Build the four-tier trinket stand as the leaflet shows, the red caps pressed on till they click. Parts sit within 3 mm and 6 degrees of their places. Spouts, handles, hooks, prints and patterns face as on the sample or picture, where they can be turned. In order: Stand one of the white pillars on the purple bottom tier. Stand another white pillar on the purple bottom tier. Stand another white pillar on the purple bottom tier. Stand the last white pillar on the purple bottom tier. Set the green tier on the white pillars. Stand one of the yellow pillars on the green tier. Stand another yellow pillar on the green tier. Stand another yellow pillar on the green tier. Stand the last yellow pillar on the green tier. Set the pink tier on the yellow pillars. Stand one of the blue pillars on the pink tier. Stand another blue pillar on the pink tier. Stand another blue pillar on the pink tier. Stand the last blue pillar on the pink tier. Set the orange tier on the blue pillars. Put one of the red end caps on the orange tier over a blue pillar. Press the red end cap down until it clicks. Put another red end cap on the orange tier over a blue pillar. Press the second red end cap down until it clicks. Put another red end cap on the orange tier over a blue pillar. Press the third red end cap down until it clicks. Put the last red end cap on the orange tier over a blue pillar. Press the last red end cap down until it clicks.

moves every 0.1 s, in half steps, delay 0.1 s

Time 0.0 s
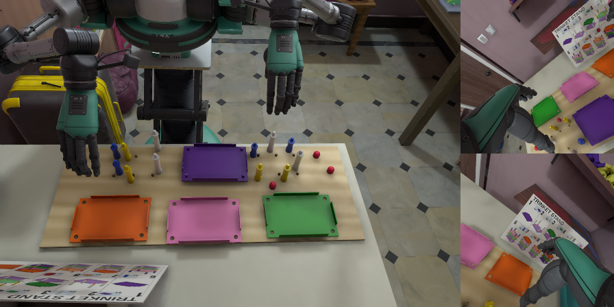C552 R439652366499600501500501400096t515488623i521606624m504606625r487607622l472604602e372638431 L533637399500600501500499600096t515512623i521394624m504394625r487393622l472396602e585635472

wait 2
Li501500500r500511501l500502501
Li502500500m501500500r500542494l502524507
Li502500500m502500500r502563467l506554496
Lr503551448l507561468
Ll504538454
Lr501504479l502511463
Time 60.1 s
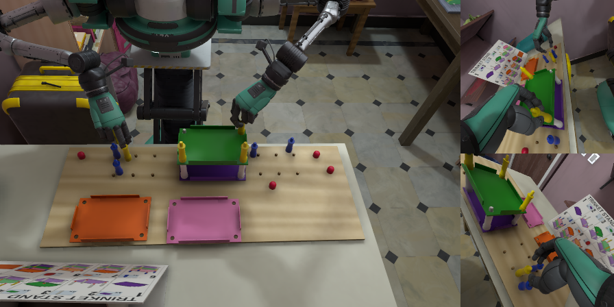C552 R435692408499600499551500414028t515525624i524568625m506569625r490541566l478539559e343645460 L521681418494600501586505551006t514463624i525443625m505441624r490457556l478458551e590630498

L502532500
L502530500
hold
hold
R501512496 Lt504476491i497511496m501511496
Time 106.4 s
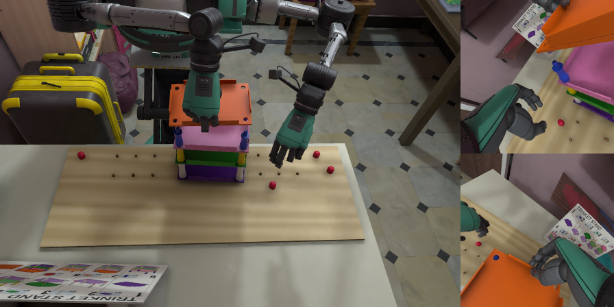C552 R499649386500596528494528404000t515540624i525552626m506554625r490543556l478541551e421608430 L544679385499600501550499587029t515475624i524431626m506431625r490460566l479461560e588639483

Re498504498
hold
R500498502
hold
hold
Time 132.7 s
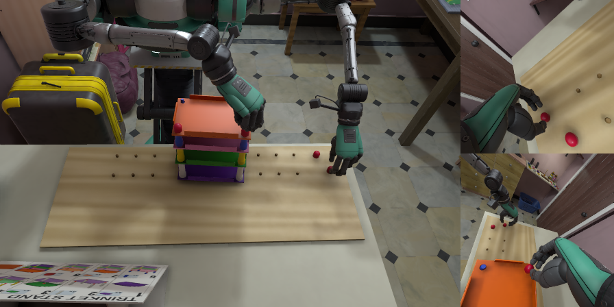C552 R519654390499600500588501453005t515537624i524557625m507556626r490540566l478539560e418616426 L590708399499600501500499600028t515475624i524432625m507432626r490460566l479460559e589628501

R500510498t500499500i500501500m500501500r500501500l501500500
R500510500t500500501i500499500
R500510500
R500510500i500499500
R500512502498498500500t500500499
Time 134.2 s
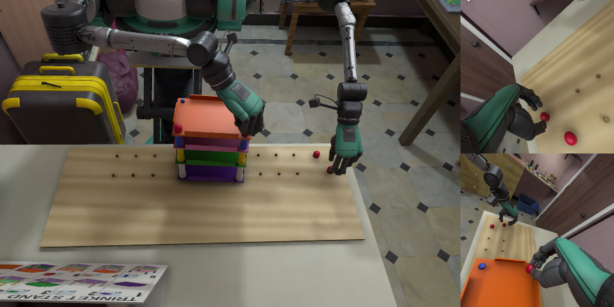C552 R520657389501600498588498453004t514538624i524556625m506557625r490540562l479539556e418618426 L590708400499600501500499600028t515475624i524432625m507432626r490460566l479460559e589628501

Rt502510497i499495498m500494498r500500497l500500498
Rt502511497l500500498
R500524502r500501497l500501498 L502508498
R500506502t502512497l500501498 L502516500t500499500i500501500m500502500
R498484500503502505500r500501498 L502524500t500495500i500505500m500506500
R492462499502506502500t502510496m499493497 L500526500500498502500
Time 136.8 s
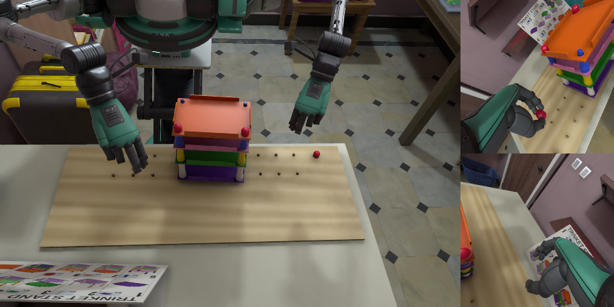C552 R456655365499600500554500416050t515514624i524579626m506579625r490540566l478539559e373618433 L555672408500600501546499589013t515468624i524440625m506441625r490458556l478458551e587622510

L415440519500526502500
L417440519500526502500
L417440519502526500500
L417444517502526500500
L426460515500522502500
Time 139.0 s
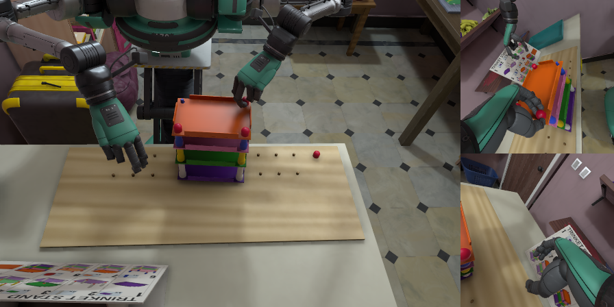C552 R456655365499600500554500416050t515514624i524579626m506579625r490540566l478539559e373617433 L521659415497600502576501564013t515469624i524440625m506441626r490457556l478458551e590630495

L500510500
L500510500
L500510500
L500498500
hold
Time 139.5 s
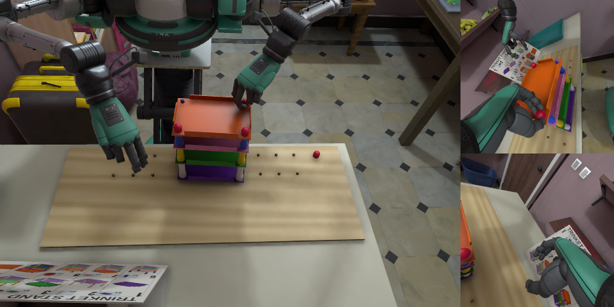C552 R456655365499600499554500416050t515514624i524579626m506579625r490540566l478539559e373617433 L521660415497600501576501565013t514469624i524441625m506441625r490457556l478458551e590629495

L500500500
hold
hold
hold
Lt501491497i499505498m500504498
Lt500497500i500501500m500501500
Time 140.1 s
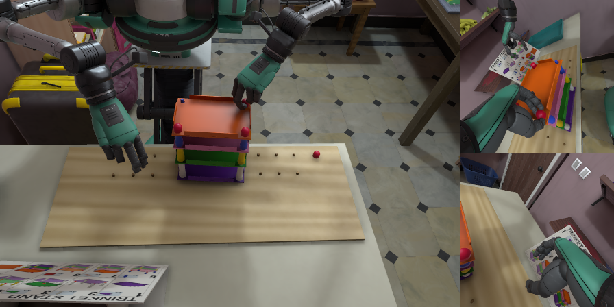C552 R456655365499600500554500416050t515514624i524579626m506579625r490540566l478539559e373617433 L521660415497600502576501564013t514469624i524440625m506441626r490457556l478458551e590629495

L500498500t500501500i500499500m500499500
Lt500501500i500498500m500499500
Lt500502500i500498500m500498500
Lt500502500i500497500m500497500
Lt500505500i500495500m500492500r500501502l500501502
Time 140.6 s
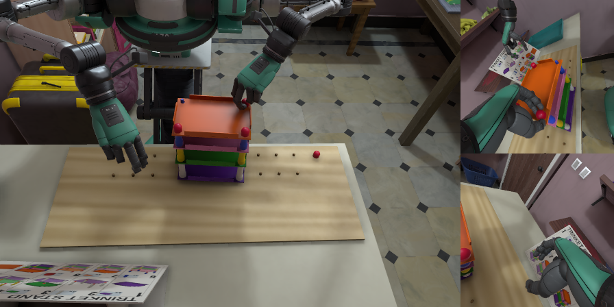C552 R456655365499600500554500416050t515514624i524579626m506579625r490540566l478539559e373617433 L521660415497600502576501564017t514471625i524438625m507439626r490457556l478458551e590629495

Lt501503500m500494500r500502504l500501503
Lt501501500r500503505l500501503
Lr500501506l501501506
Li499499500m500500499
Lr500500504
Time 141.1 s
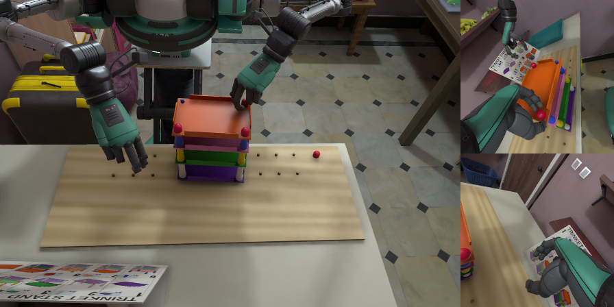C552 R456655365499600500554500416050t515514624i524579626m506579625r490540566l478539559e373617433 L521660415497600502576501564026t515474625i524433625m507433626r490460561l478460555e590629495

hold
Lr500500502l500501501
Lr500500501
Lr500500501
L500496500
L500488502500500498500
L500480502t500496500i500503500m500503500
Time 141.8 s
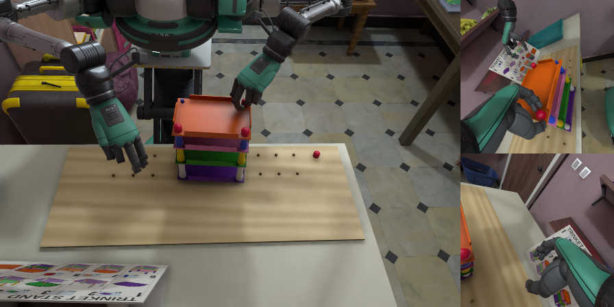C552 R456655365499600500554500416050t515514624i524579626m506579625r490540566l478539559e373617433 L521660415497600502576501564026t515474625i523433625m507433625r490460566l479461559e590629495

L502478502499500496500t500494500i500505500m500504500
L500480502m500504500
L500488502t500495500i500505500m500504500
Lt500495500i500505500m500504500
Lt500495500i500505500m500504500
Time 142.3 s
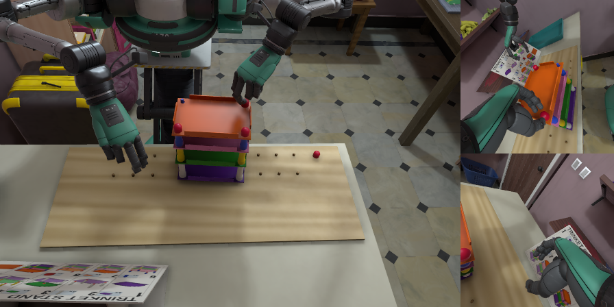C552 R456655365499600500554500416050t515514624i524579626m506579625r490540566l478539559e373617433 L521655416499600501577500564015t515468625i523438625m507437625r490460566l479461559e590630493

Lt500496500i500505500m500505500
Lt500499499i500501500m499500500
Lt500494498i500503499m500502499r500500499
L500504502t500499500i500501500m500501500r500500501
L500508502t500495499i500503499m500503499r500500499
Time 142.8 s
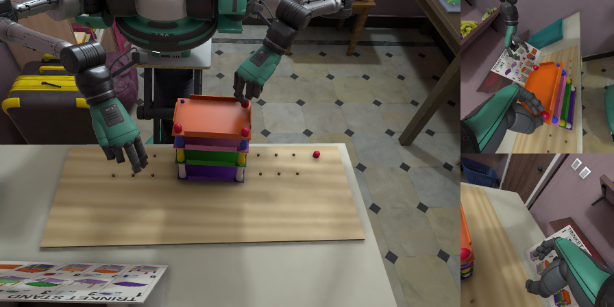C552 R456655365499600500554500416050t515514624i524579626m506579625r490540566l478539559e373617433 L521655416499600501577500564005t515462624i523444625m506442625r490460566l479461559e590630493

L500510502t501492498i499504499m500504499r500500497l501499498
L500510500t500502500i500499500m500501500r500500501l501500500
L500512500m500500502r500500501l500500501
L500516500t500506502r500500502
L502520500
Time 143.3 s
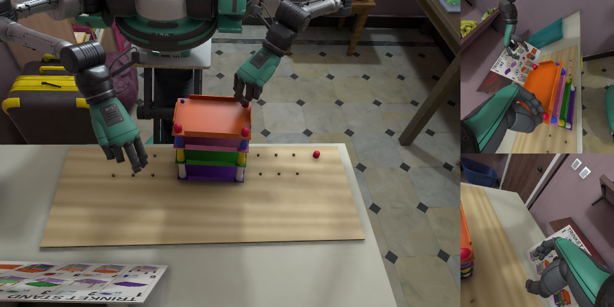C552 R456655365499600499554500416050t515514624i524579626m506579625r490540566l478539559e373617433 L521657416499600501576500565000t515460623i523445625m506446623r490460566l479461559e590630494

L502522500t500499500i500501500m500498501
L502526500502500498500t501495498i500503499m500498501r500500497l501500497
L502530500t500496498i500502499
L502534500r500500497
L502538500t501495499i500501500m500500502r500500497l500500497
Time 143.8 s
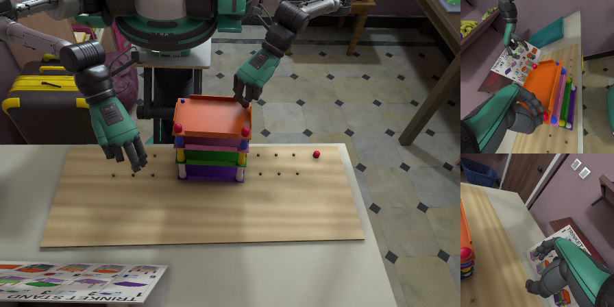C552 R456655366499600499554500416050t515514624i524579626m506579625r490540566l478539559e373617433 L521658416500600500576500565000t515461623i523446624m506446622r490460564l479461558e590629495

L502542500m500500502
R503502494 L503502496502500500500r500499498l500499498
L502502498
Ll500499500
hold
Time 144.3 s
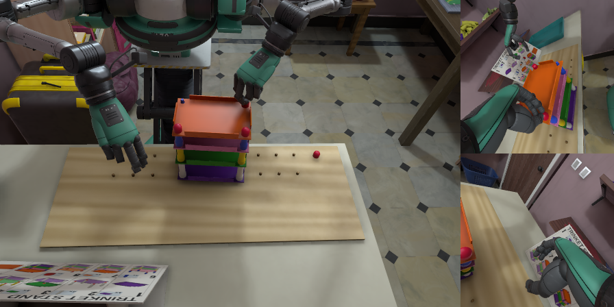C552 R456655365499600500554500416050t515514624i524579626m506579625r490540566l478539559e373618433 L521657415499600500576501565000t515459623i524447625m506446624r490459561l479460555e590630495

hold
R500500500
hold
L500500500504500501500
L502482502504498501500r500499499l500500499
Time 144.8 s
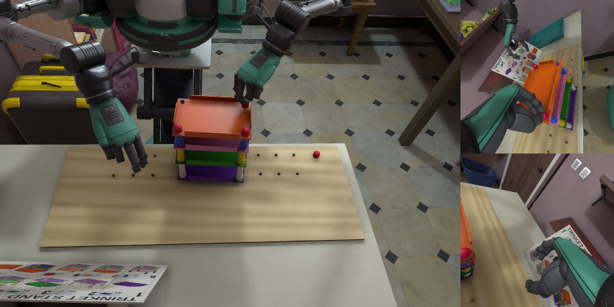C552 R456655365499600499554500416050t515514624i524579626m506579625r490540566l478539559e373617433 L521657416499600500576501565000t516458623i524446625m506446624r490459561l479460555e590629495

L510464502502494500500t500498499
L524462500500492500500t500505500i500496500m500496500r500500501l500500501
L543482500500490500500t499513501i501490500m500489501
L561516499500488500500t499517502i500486501m500487501r500503504l501502503
L573546499500486498500m500490501r500502504l501502503
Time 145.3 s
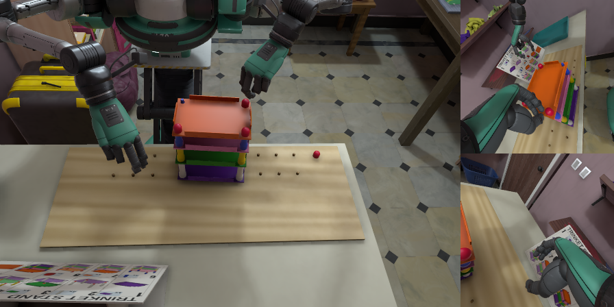C552 R456655365499600500554500416050t515514624i524579626m506579625r490540566l478539559e373617433 L526651416499600501572500569005t515462623i524443625m506442624r490459561l478460555e589628497

L577562500500484498500
L578568498500482500500l500500502
L578570498500482500500r500499501
L578572498500484500500
L578572498500484498500r500499501l500499501
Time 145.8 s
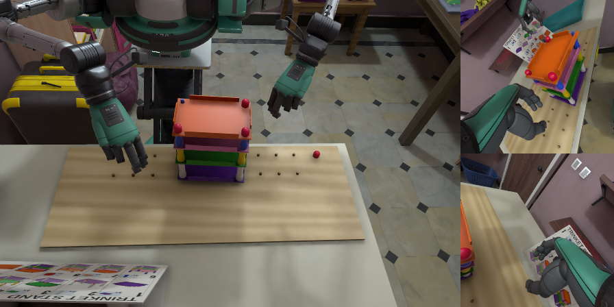C552 R456655365499600500554500416050t515514624i524579626m506579625r490540566l478539559e373617433 L546667415499600502561499579028t515475625i524432626m506432625r491460565l479462559e586620512

L578572498498482498500
L577570500498482498500
L577570500500482500500
L576570498500484500500
L572572497500484498500
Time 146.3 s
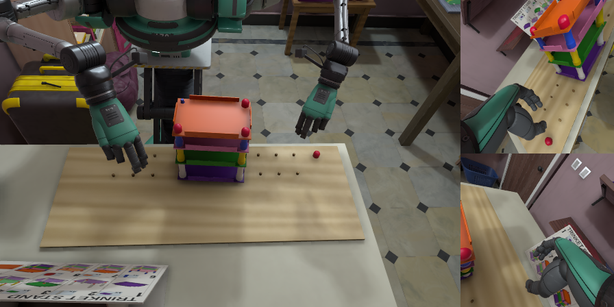C552 R456655365499600500554500416050t515514624i524579626m506579625r490540566l478539559e373617433 L567686415499600501547499588028t515475625i524432626m506432625r491460566l479461560e585619515

L561576499500484498500
L547574501498486500500
L526562501498488500500
L510544500500492498500
L502522500
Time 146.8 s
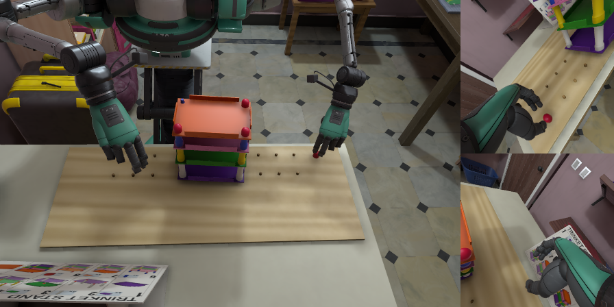C552 R456655365499600500554500416050t515514624i524579626m506579625r490540566l478539559e373617433 L582706414498600501535500594028t515475625i524432626m506432625r491460566l479461560e587622511

hold
L498498500
hold
L500502500
L498510502
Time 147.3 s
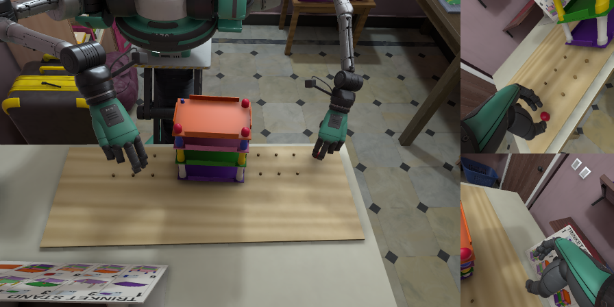C552 R456655365499600500554500416050t515514624i524579626m506579625r490540566l478539559e373617433 L582708414499600501533499594028t515475625i524432626m506432625r491460566l479461560e587623510

L498518502500500502500t500495500i500504500m500504500
L498522502t500494500i500506500m500505500
L500520500
L500512500t500495500i500506500m500505500
Lt500495500i500506500m500505500
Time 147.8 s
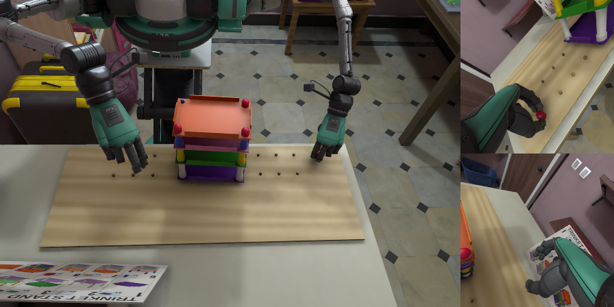C552 R456655365499600500554500416050t515514624i524579626m506579625r490540566l478539559e373617433 L582713415498600501533499594018t515470625i524437626m506436625r491460566l479461560e588624509

Lt501500500i500504500m500505500
Lt501495499i499502499m500501499
Lt501490497i499504498m500502498r500500498l500500498
L500494502t501484495i499505497m500504497r500500497l501500497
L500478500500504500500i499506498
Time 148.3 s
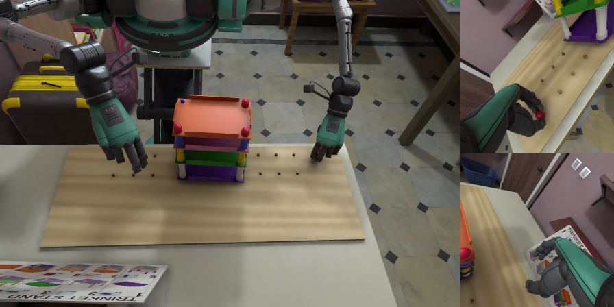C552 R456655365499600500554500416050t515514624i524579626m506579625r490540566l478539559e373617433 L582713415498600501533499594015t515469625i524440626m506439625r491459566l479461559e588624509

L500454500500508500500t501489497m500505498r499500497l501499497
L500428500500516500500t501492498r499500497
L498408502500524500500l500500498
L493396503500528500500t501490497r500500497l500500498
L482394509500530500500t502488496l500500498
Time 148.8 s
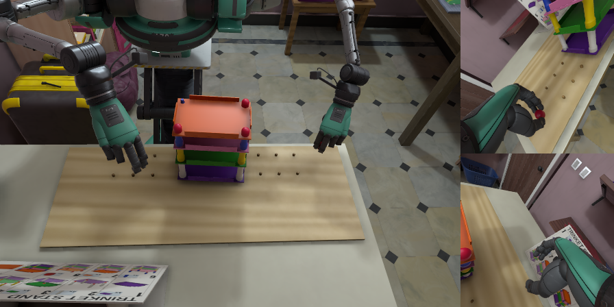C552 R456655365499600500554500416050t515514624i524579626m506579625r490540566l478539559e373617433 L582699415499600501544500590014t515468624i524440625m506439625r490460561l479460555e587622513

L459402515500532500500t502486496i499507498m500506498r500499497l500499498
L439414521500532500500l500499498
L422430528500532502500r500499498l500499498
L411444530502532502500r500499498e497504514
L403454531502530500500l500499499e499506504
